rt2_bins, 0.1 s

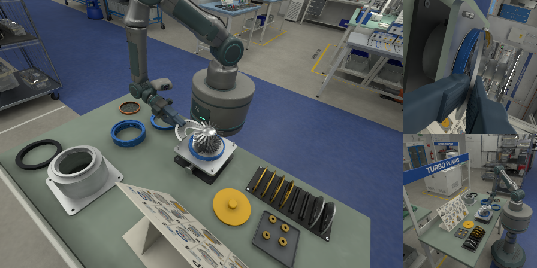R 365 101 124, -21 93 -29, -6 29 96, 3. Base. Camera 740 572 647, -53 -49 -69, -74 66 10

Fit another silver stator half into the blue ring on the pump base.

0 126 133 125 132 129 128 255 128 128 128
